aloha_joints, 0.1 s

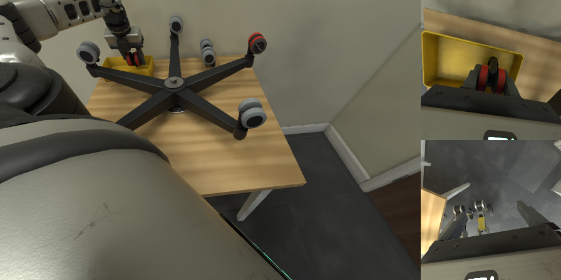R joints -19 128 36 110 -53 88 -142, 367 -286 249, 0 0 -100, 0 -100 0, 110. L joints 88 89 -94 64 -92 73 -157, 352 696 48, 14 16 -98, 75 -66 0, 45. Torso joints 247. Base. Head 43 54. Camera 93 50 389, 43 40 -81, 68 -73 0
[1.531, 1.560, -1.636, 1.109, -1.606, 1.279, -2.733, 0.41, -0.336, 2.233, 0.631, 1.920, -0.923, 1.534, -2.483, 1.00, 0.247, 0.000, 0.000, 0.000, 0.751, 0.950]

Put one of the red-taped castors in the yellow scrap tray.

[1.506, 1.569, -1.652, 1.134, -1.596, 1.247, -2.715, 0.39, -0.337, 2.234, 0.631, 1.920, -0.922, 1.534, -2.482, 1.00, 0.247, 0.000, 0.000, 0.000, 0.749, 0.949]
